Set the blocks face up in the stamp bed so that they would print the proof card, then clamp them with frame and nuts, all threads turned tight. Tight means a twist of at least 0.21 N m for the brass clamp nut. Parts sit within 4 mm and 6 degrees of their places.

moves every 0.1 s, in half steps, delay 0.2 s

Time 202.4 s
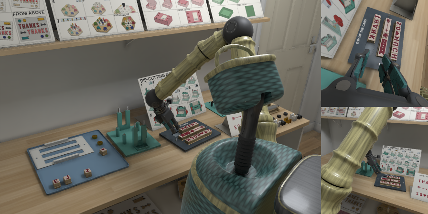C526 R518702600541585534562501422036e574566556

R422500422500504500500e432498476
R420500423e428502474
R420500426497504501500e431504473
R420500428497504501500e431506473
R414498429499504502500e429510472
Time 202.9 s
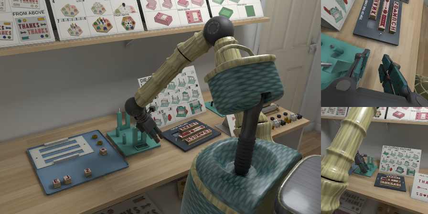C526 R497702578543584533560501420036e554566549

R413500431500504500500e430514470
R412500433500504500500e429516468
R412500435e431518469
R409500436499504502500e431522469
R408502438e432526467
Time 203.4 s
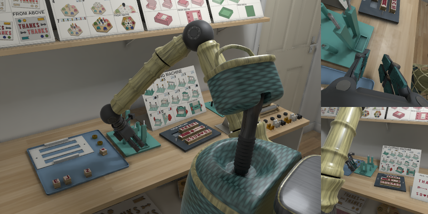C526 R474702559544584531557500418036e534568540

R406502441499504502500e430528466
R405500443e432532467
R405500445500502500500e433536465
R406502450500502500500
R411504454499502502500
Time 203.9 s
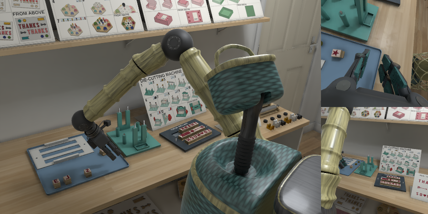C526 R449702542544585529555500416036e515575530

R431506464499502502500
R451510476500502500500
R474512490
R491514496
R498508499
